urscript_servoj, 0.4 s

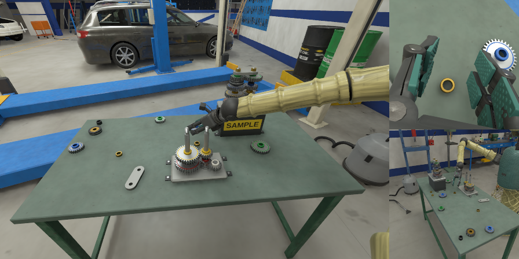R joints 128 48 42 115 -104 -20 -141, 802 -160 117, 58 47 -67, 62 -78 -1, 48. Torso joints 498. Base. Head -11 35. Camera 137 -18 584, 80 -16 -58, -20 -98 0
servoj([2.2342, 0.8423, 0.7294, 2.0059, -1.8170, -0.3491, -2.4683])
rq_move(145)
set_torso([0.498])
set_base([0.000, 0.000, 0.0000])
set_head([-0.1976, 0.6148])

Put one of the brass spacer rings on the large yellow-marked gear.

servoj([2.2031, 0.8145, 0.6720, 1.9476, -1.5844, -0.2332, -2.7855])
set_base([0.000, 0.000, -0.0001])
